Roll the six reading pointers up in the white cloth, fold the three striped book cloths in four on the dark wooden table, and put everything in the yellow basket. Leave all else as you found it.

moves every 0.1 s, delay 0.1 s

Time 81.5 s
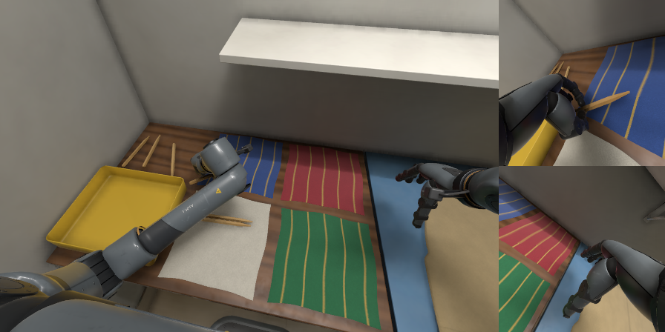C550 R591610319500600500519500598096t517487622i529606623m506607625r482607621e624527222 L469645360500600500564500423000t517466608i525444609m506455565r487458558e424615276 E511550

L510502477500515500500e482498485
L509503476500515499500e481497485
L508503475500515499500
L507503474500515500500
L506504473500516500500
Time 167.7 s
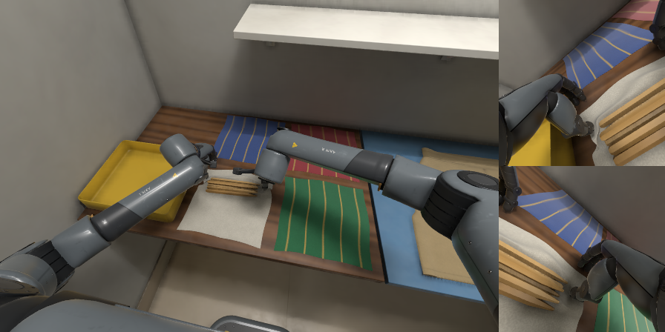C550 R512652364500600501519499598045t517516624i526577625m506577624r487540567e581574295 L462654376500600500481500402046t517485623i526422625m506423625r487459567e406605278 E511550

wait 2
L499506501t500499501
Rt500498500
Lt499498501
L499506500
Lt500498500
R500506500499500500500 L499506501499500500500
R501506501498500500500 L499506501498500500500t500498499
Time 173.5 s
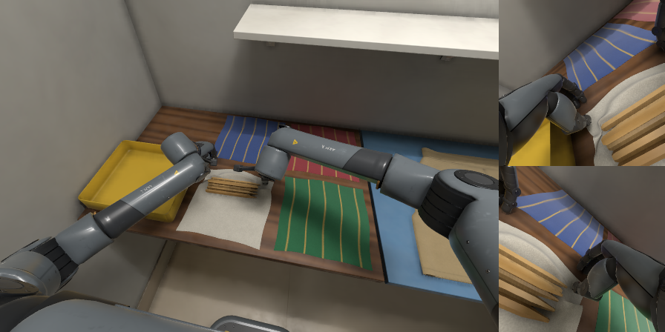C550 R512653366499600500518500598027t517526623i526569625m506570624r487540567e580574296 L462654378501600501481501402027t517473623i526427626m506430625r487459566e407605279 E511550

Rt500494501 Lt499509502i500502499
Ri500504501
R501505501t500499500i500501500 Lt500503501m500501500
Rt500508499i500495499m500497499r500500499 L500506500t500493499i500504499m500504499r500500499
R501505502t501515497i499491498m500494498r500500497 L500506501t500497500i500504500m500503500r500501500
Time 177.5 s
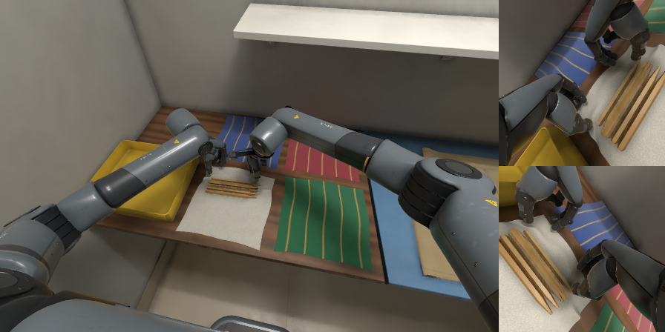C550 R502648366505597477482524595028t517524624i526569625m506569625r487540567e572572298 L468649374488597480448477418035t517479624i526428625m506428625r487460567e407596291 E511550

R497506501498497500500 L503505499499503501500
R499504500 L502504499499502500500
R499502500499499500500 L501502500
hold
hold
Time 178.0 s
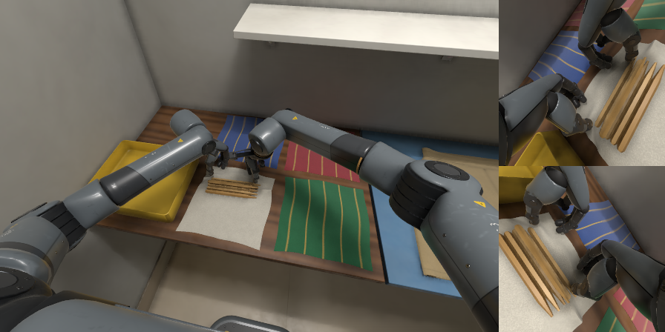C550 R501650366506596474478527594028t517524624i526569625m506569625r487540567e569573299 L469651374486597478445474421035t517479624i526428625m506428625r487460567e409596293 E511550

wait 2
R501501499 L500501499
hold
R500502500 L500501500
L500501500
R500501499
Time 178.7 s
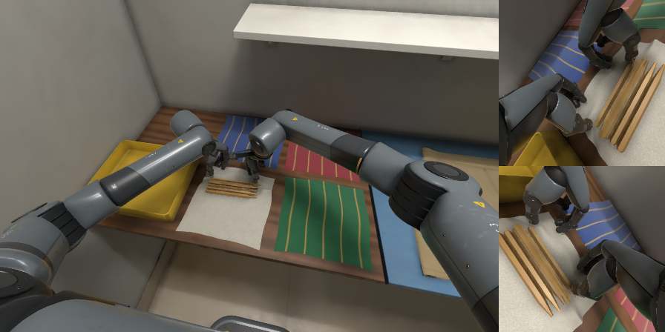C550 R501651366506596474478526594028t517524624i526569625m506569625r487540567e569573298 L469651374486597478445474421035t517479624i526428625m506428625r487460567e409596293 E511550

R500501499 L500501499
L500501499
hold
R500502499 L500501500
L500502500
R501501500
Ri500501501
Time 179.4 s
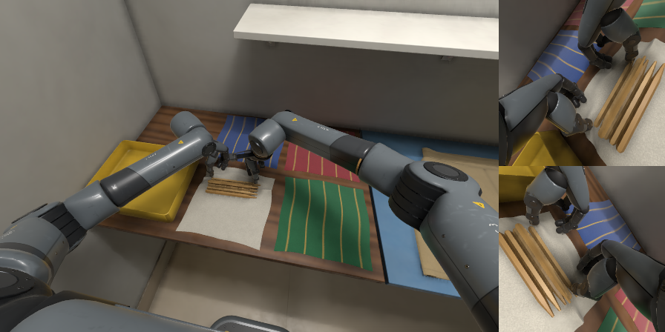C550 R501651366506597475478526594027t517524624i525568624m506569625r487540567e569574299 L469652373486597479445474421034t517479624i526428625m506428625r487460567e409597293 E511550

Ri500502501 L499502500
R500501500
L499501500499500501500
hold
Ri500503500
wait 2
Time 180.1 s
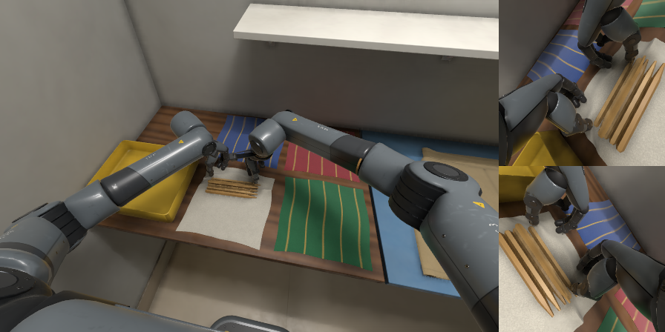C550 R501651366506597474478526594028t517524624i525568624m506569625r487540567e569574299 L469652373486597478445474421035t517479624i526428625m506428625r487460567e409596293 E511550

Lt500499500m500501500
R500501500 L500501499t500496500i500501500
R500501499i500503501 L499501498t501490499i500504500m500504499r500500498
R500501498 L499501497t500498500i500501500m500501500r500499500
R500501497t500501500m500499500 L499501497t501491498i500505499m500505499r500500499
R500501497t500503500i500499500 L499500498t501484495i499509498m500509497r500500497
R499501497t501509498i500495499m500496499r500500498 L499500498t502476492i499513497m500512496r500500497
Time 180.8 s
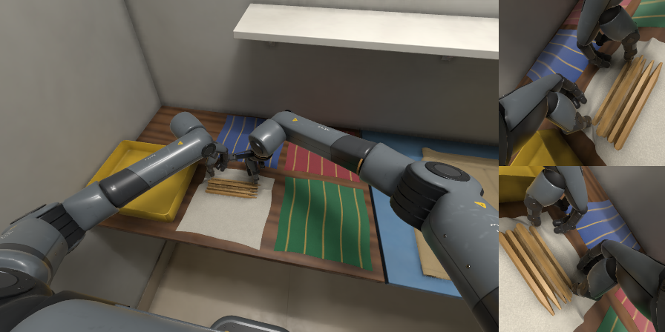C550 R501651365506597475478526594028t517524624i526570625m506569625r487540567e570573298 L468652372486596478445474421026t517473623i526431624m506431624r487459566e408597292 E511550

R499501497t500502500i500497500m500499500r500501500 L500500498m500510497r500500497
R499500497t501509498i500495499m500495499r500500499 L500500497t501490497i499507499m500506499r500500497
R500500500t500497500i500501500m500501500r500500501 L500500500t498519507i501493503m500492504r500500504
Rt500506499i500496499m500496499r500500499
Rt500507498i500495499m500496499r500500497
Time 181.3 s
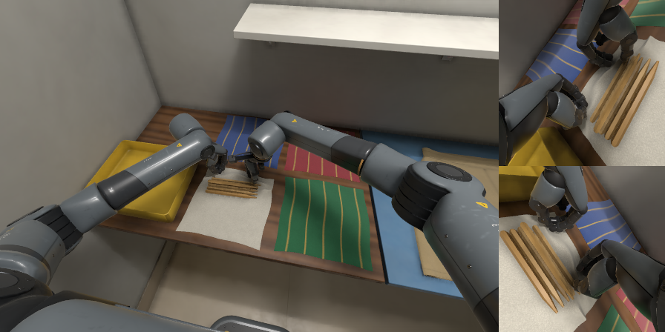C550 R501651364506596474478526594016t517532622i525565624m506565624r487540566e570573298 L468652371485596478445473421000t518455618i525441623m506442622r487460562e408597291 E511550

Rt501509498 Li500497500
Rt500503500i500498500m500498500r500500497
Rt499490502i500505501m500505501r500500503 Li500498500
Rt499487503
Rm500504501
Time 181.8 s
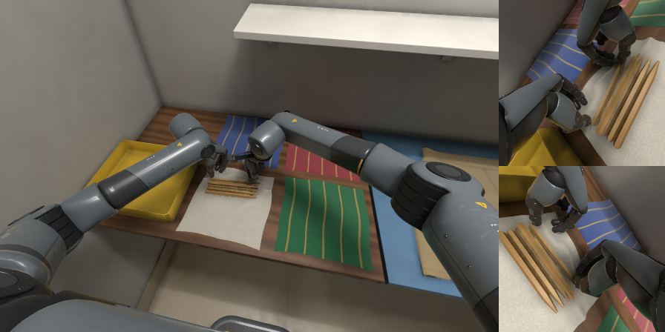C550 R501651364506596474478526594009t517536622i525562624m506562623r487540563e570573298 L468652371485596478445473421021t516472624i525434624m506434625r487459567e408597292 E511550

Rt500497501
hold
hold
hold
hold
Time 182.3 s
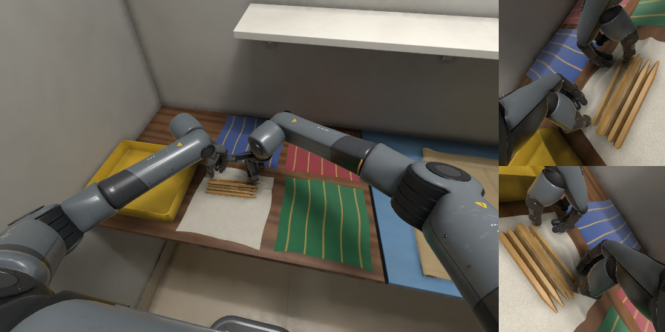C550 R501651364506596474478526594023t517527624i525566624m506566624r487541567e570573298 L468652371485596478445473421021t516472624i525434624m506434625r487459567e408597292 E511550

R500498500t500501499 L500498500
R500496500t500499499i500503500m500503500 L500496500t500502500i500497501m500498500
R500493500t500492499i501508500m500508500 L500493500t500508500i501492500m500492500
R500490499t500486500i501513500m500513500 L500491499t500513500i501487500m500487500
R500490499501501500500t500483500i502516500m500516500 L500490499t500517500i502484500m500484500
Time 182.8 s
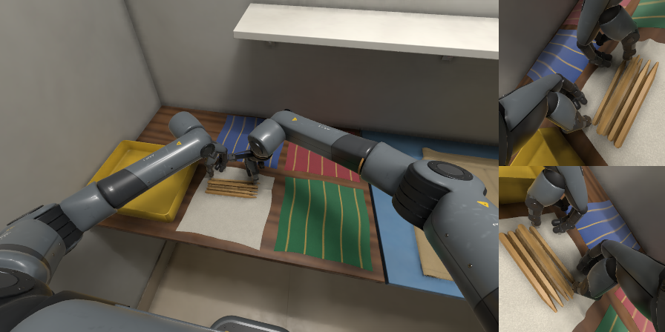C550 R501650364506596474478526594027t517526623i526569624m506569624r487541567e570573298 L468651371485596478445473421026t516474624i526431625m506432625r487459567e407596292 E511550

R501492500t500482500i502517500m500518500 L500491500501499500500t500518500i502483500m500483500
R502494499502503500500t500482500i502518500m500518500 L499493500502496499500t500519500i502483500m500482500
R502495498503505501500t500481500i502517500m500518500 L498495499503495498500t500519499i502483500m500482500
R503496496504506501500t500482499i501514500m500517500 L497496498503494498500t501518498i501486500m500482500
R504496495504506500500 L497496497503494499500i501492499
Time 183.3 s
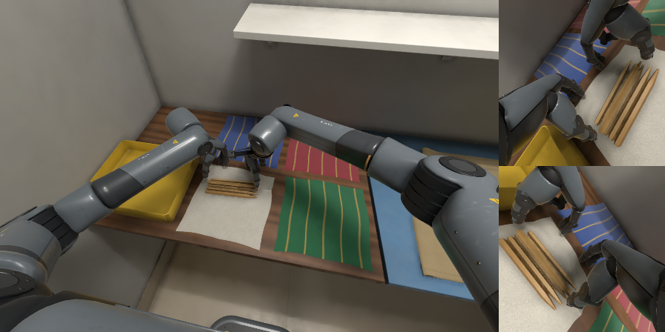C550 R502646364504597477482523596080t517498624i528596625m506595625r487541567e573570298 L468647371488597480448477418080t516501624i528404625m506405625r487459567e406596290 E511550

R504497494504506500500i501505499 L496496497503494499500i501495498
R505497494503506500500i500503499 L495497497503494499500
R506498493503506500500 L495497497503494498500
R506498493504505500500 L495497497504494498500
R506498493504505500500 L494498496504494499500
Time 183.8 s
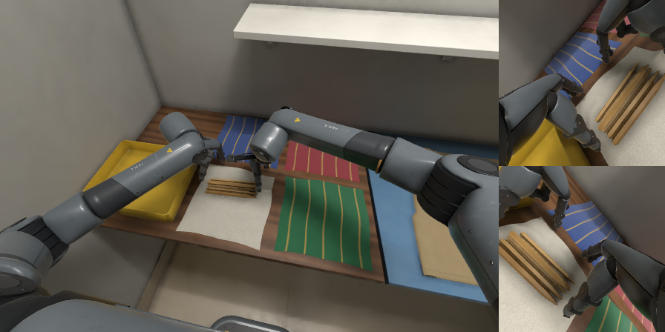C550 R504644361502599484493516598096t517487622i529606624m506607625r487541567e579569297 L466645370493599485458483411096t517513622i529398625m506393625r487459567e403597285 E511550

R506498493503506500500 L494498496503495499500
R506499492503506500500 L494499496503495499500
R506499492503506500500 L495499496503494498500
R505499493503505500500 L495500496503494498500
R505500494504505500500 L495500496503494499500
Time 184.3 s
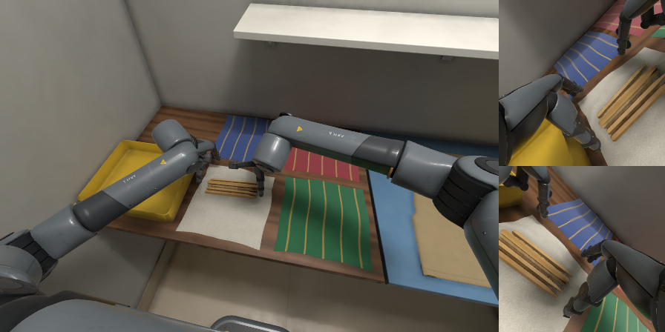C550 R507643357500600491504509599096t517487621i529606623m506607625r487541567e583568296 L463644368497600491467490406096t517513622i529398625m506393625r487459567e400599279 E511550

R504502493503506500500 L495502496503494499500
R504504493503505500500 L496504496503495499500
R504507494503504499500 L496506496503496499500
R503508495502504499500 L496506496502496500500
R502507496502504500500 L497506497502496500500
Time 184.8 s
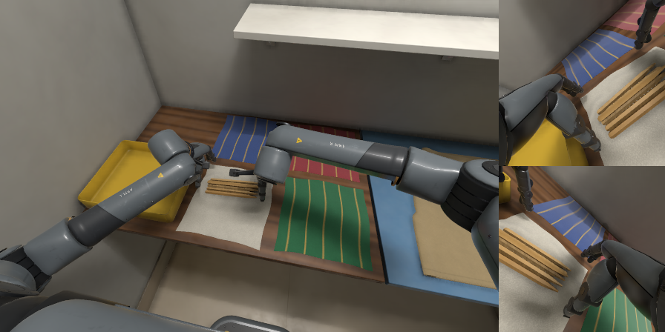C550 R510645354499600497513503599096t517487621i529606623m506607625r487541567e586569295 L461645366499600497476497403096t517513622i529398625m506393625r487459567e399601273 E511550

R502506496502503500500 L498506498502497500500
R501504497501502499500 L498505498501498500500
R501502498 L499503498
R500501499500501500500 L499501499500499500500
hold
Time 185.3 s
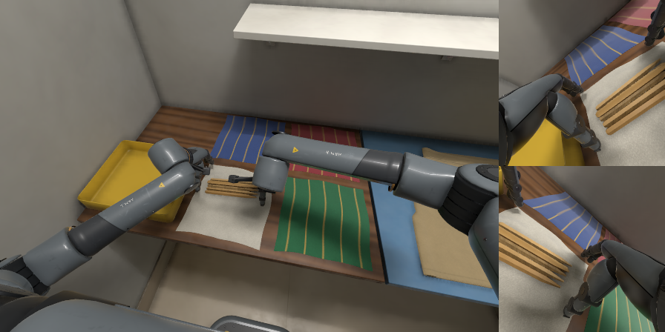C550 R511648352500600499518501598096t517487621i529606623m506607625r487541567e585570294 L460648365500600499481499402096t517513622i529398625m506393625r487459567e399603270 E511550

R500500500
hold
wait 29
R500501500 L501502501
R500503500 L501504502
R500505500 L501505502
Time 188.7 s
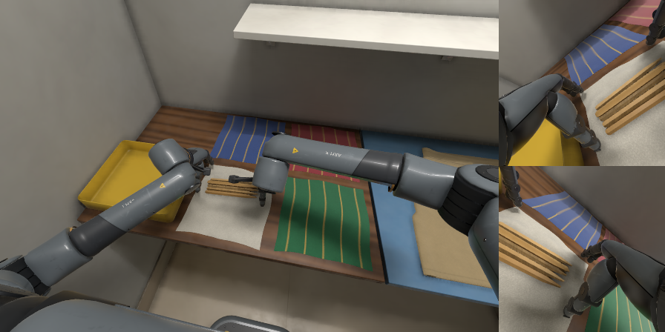C550 R511648352500600499519501598096t517487621i529606623m506607625r487541567e585570294 L460649365499600499482499402096t517513622i529398625m506393625r487459567e400603270 E511550

R500506500 L501505503
R500506499500499500500 L501506503
R500506499 L501507503
R500505500 L501505502
R500503500 L501504502
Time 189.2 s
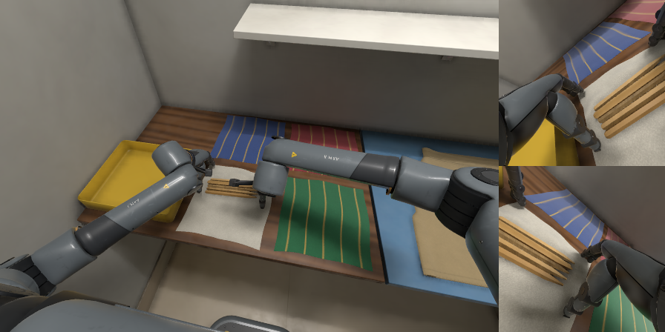C550 R511651352500600499518501598096t517487621i529606623m506607625r487541567e585572294 L460652367499600499481499402096t517513622i529398625m506393625r487459567e401604271 E511550

R500501500
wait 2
R500500500
R500501500 L500501500
R500502500 L500502500
R500503500 L500503500
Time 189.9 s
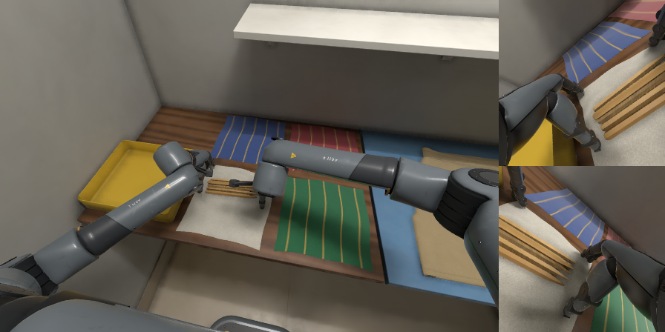C550 R510652352500600499518501598096t517487621i529606623m506607625r487541567e584572294 L460653367499600499481499402096t517513622i529398625m506393625r487459567e402604271 E511550

L500503499
R500503499
L500503500
Lm500501500
hold
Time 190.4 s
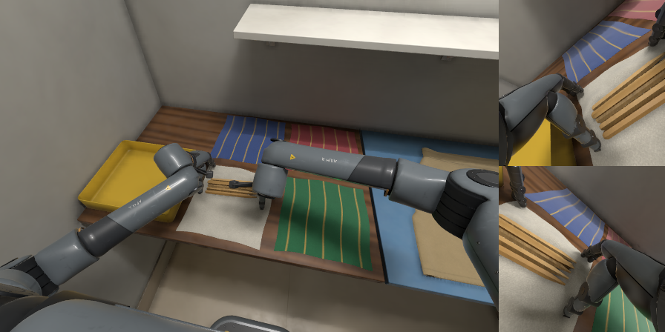C550 R510653353500600500518500598096t517487621i529606623m506607624r487541567e584573294 L460654367499600500481500402096t517513622i529398625m506392625r487459567e402605271 E511550

hold
L500503500
hold
Li501495498
Li501494498
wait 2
L499503500i500499500
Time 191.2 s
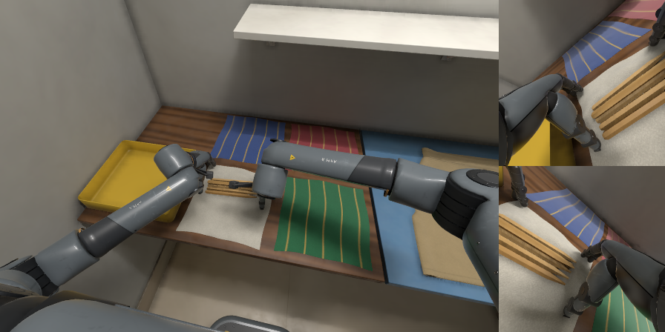C550 R510653353500600500518500598096t517487621i529606623m506607624r487541567e584573294 L460654367499600500481500402096t517513622i529394624m506392624r487459567e402605271 E511550

R500503499m500499501 L499503498m500501500
R500503498 L499503497
R500502497 L499503496499500500500m500503501
R500503497 L499503495
R500503497m500497501 L499503495
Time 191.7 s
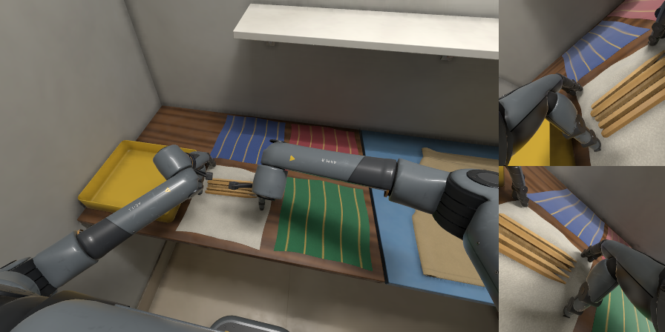C550 R510653352500600500518500598096t517487621i529606623m506609624r487541567e584573294 L460654366500600500481500402096t517513622i529393623m506391624r487459567e401605270 E511550

R500502497m500496501 L498503495t499500500m500504501
R500502497m500495501 L498503495m500505501
R500503497 L498503495
R500503497m500495501 L498503495m500506501
R500502496m500494501 L498503495
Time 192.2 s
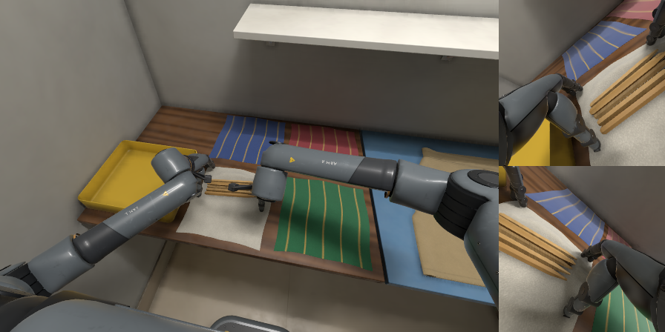C550 R510653351500600501518499598096t517487621i529606623m506609624r487541567e584573294 L460654364500600500481500402096t517513622i529393623m506391624r487459567e400605268 E511550

R500503496 L499503495t500501499
R500503497 L499503495
R500503497m500495501 L499503495m500504501
R499503496 L499503495
R499503496 L499503495t500499501m500504502
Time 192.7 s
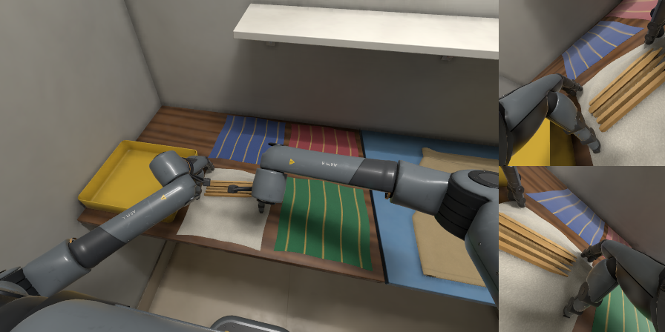C550 R510653349500600501518499598096t517487621i529606623m506608624r487541567e585573294 L459654362499600501481500402096t517514621i529393623m506393624r487459567e400605266 E511550

L499503496m500505502
R500503498 L499503497
hold
Lt501501500
Lm500506501
hold
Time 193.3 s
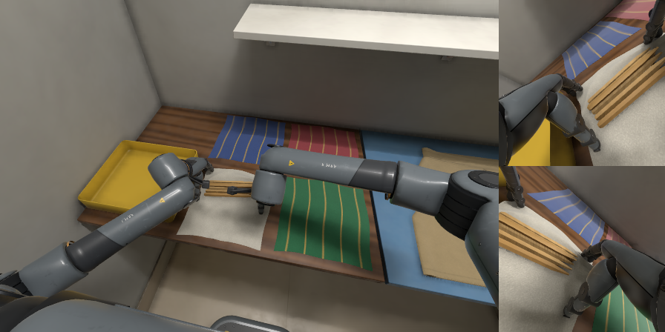C550 R510653349500600501518499598096t517487621i529606623m506607624r487541567e585573294 L459654360500600501481501402096t517513622i529393623m506392625r487459567e399605264 E511550

hold
Rm500495501 Lm500506501
Rm500495502
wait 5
Rm500495501 Lt499499500
hold
hold
hold
Lm500505500
hold
Rm500495500
Lt500501500m500504501
hold
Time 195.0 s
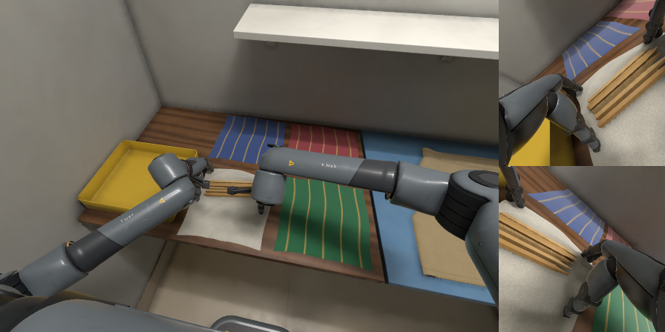C550 R510653349500600501518499598096t517487621i529606623m506607625r487541567e585573294 L459654360500600501481501402096t517512622i529393623m506394624r487459567e399605264 E511550

Rm500496501 Lt501501500
Lm500503501
hold
Rm500497501
hold
Lm500502501
Lt500499500
hold
Lm500502501
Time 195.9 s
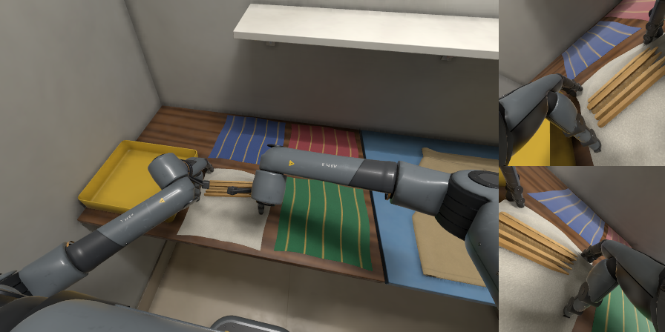C550 R510653349500600501518499598096t517487621i529606623m506606624r487541567e585573294 L459654360500600501481501402096t517513622i529393623m506394625r487459567e399605265 E511550

Rm500497502
L499503499
L499503497m500501501
Rm500498501 L499503496
L499503496
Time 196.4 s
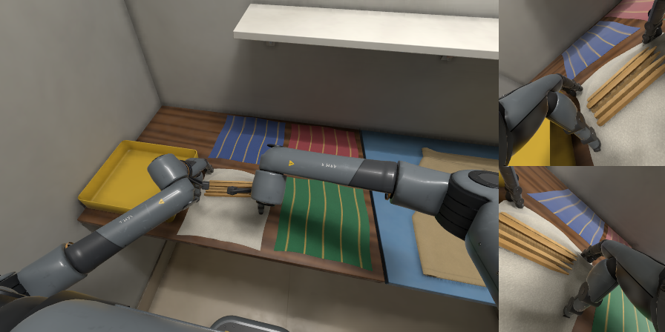C550 R510653349500600501518499598096t517487621i529606623m506606625r487541567e585573294 L459654359500600501481501402096t517512622i529393623m506391625r487459567e399605264 E511550

L500503496t499501500m500504501
L500503496m500505501
L499503496
L499504496
Rm500499500 L499504496m500505500
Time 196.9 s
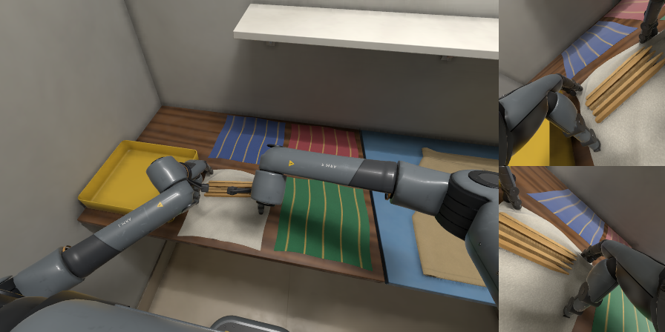C550 R510653348500600501518499598096t517487621i529606623m506606625r487541567e585573294 L459654357500600501481500402096t517513622i529393623m506391625r487459567e398605262 E511550

L499503495m500506500
L499503495
L500503496m500504501
hold
hold
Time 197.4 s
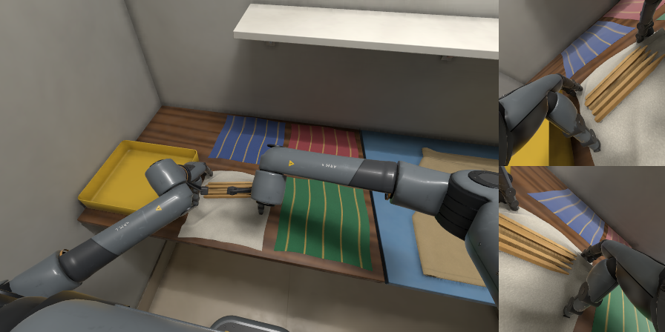C550 R510653348500600501518499598096t517487621i529606623m506607625r487541567e585573294 L459654355500600500481500402096t517513622i529393623m506394624r487459567e398604261 E511550

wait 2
Lt501501499m500503501
hold
Lt501500500
hold
Rm500499500 Lt500499501m500502501
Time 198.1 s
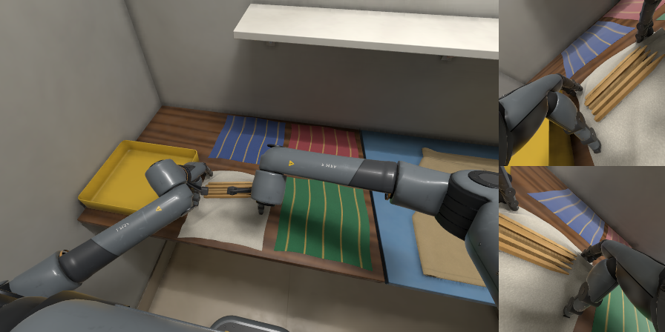C550 R510653348500600501518499598096t517487621i529606623m506607625r487541567e585573294 L459654355500600501481501402096t517514621i529393623m506394625r487459567e398605261 E511550

hold
hold
Rm500499501 Lm500502501
hold
L499504500
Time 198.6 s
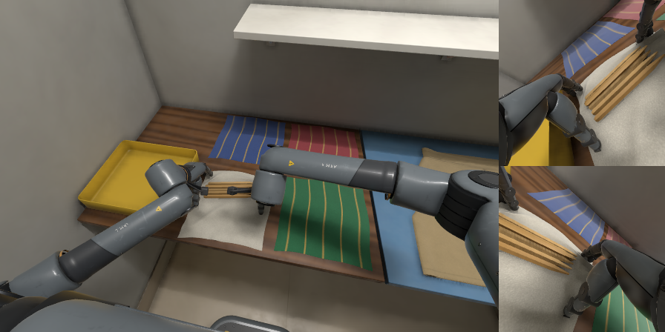C550 R510653348500600501518499598096t517487621i529606623m506607624r487541567e585573294 L459654355500600501481501402096t517513622i529393623m506393625r487459567e398605261 E511550

Rm500499501
hold
hold
hold
Lt499500500m500502500
hold
Lm500501500
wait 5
Lm500501501
hold
hold
hold
L499504500500500500500
L499504500501500499500
L499504501
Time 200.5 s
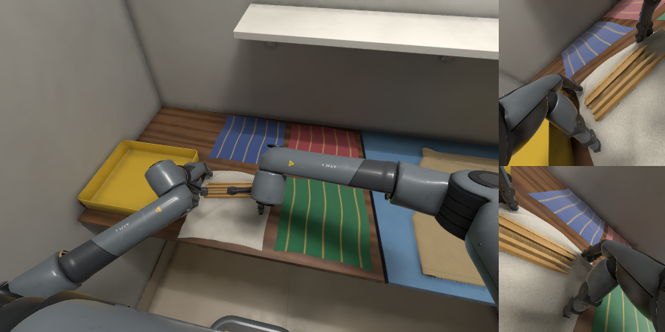C550 R510653348500600501518499598096t517487621i529606623m506607625r487541567e585573294 L459654355500600502481501402096t517513622i529393623m506393625r487459567e398605260 E511550

L499505501t500499500
hold
hold
Rm500498501
hold
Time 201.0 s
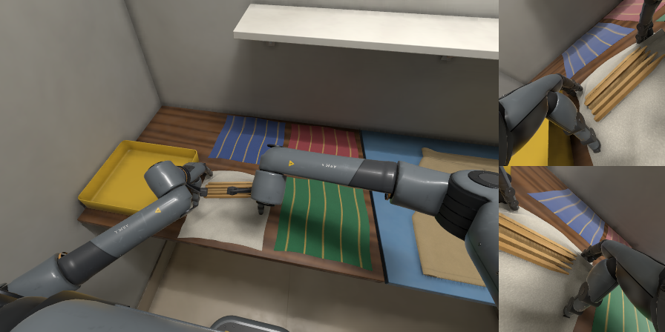C550 R509653348500600501518499598096t517487621i529606623m506607625r487541567e585573294 L459654355501600502481502402096t517513621i529393623m506394625r487459567e398605260 E511550

Lm500499500
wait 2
Lt500495501i500503501m500502499
L499505501m500503499
L499505502t500495502i500504502
L499504503t500490504i499506502m500503501r500500499
Rm500499500 L499504503t500481505i499510502m500508502r500500497
L499505504t501471505i499514503m500512502
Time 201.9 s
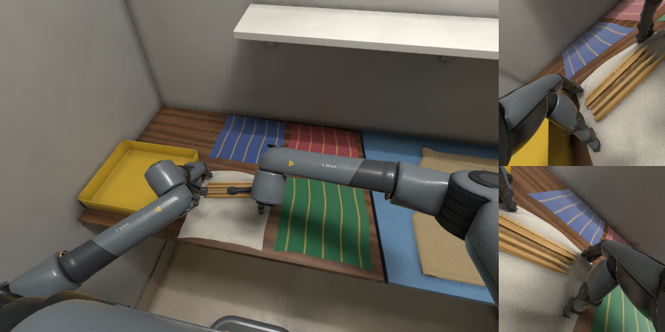C550 R510653349500600501518499598096t517487621i529606623m506607625r487541567e585573294 L459654356501600501481502402096t516511622i529399625m506396624r487459567e398605260 E511550

Lt501470504i499512502m500513501r500500497
L500506503t501474502i500509500m500510500r500500497
L500507503t502478500i500505499m500506500r500500497
Rm500498501 L499506503t502482498i500502498m500504499r500500497
L499506503i500502498r500500497
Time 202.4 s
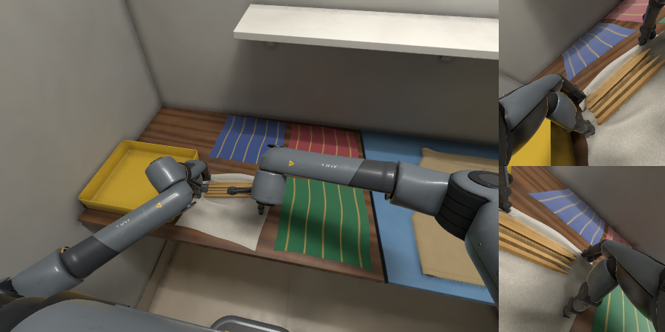C550 R510653349500600501518499598096t517487621i529606623m506608624r487541567e585573294 L459653357500600501481501402056t516487626i527417628m506411626r487459562e398605262 E511550

Rm500497501 L500505504t502487497i500502498m500504499
L500504504t502483494i499515496m500516497r500499497
Lt501491496i499512497m500513498
Lt500495498i499510498m500511499r500499498
Lt499503501m500504501r500499499
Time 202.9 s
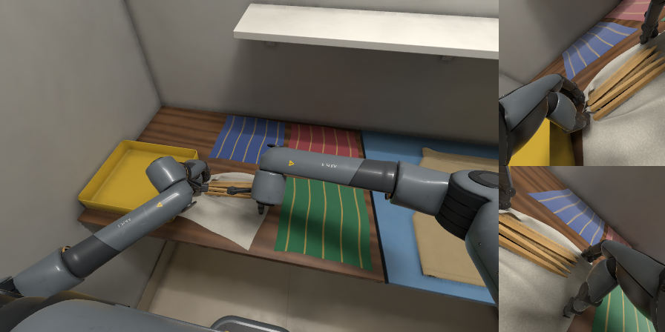C550 R510653348500600501518499598096t517487621i529606623m506607624r487541567e585573294 L459654358500600501481501402023t518467621i526430624m506426623r487458558e398605262 E511550

Lt499505502i500501501m500501501r500499499
Lr500500501
Li500501500m500500501r500500502
Rm500499501 Lm500501501r500501503
Lt500503501i500501500r500501503
Lr500501503
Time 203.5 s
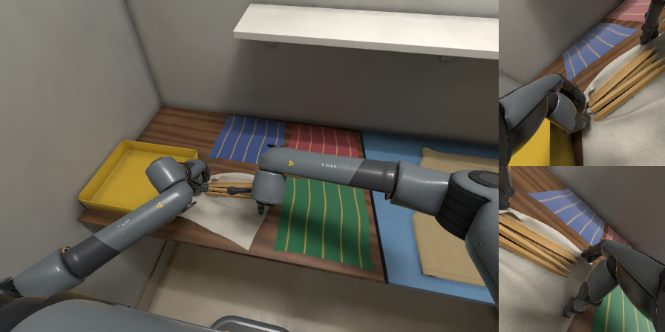C550 R510653348500600501518499598096t517487621i529606623m506607624r487541567e585573294 L459654358501600502481502402024t517470622i525432624m506428624r487458559e398605262 E511550

Lr500501503
Li500501500r500500503
hold
Lr500500502
hold
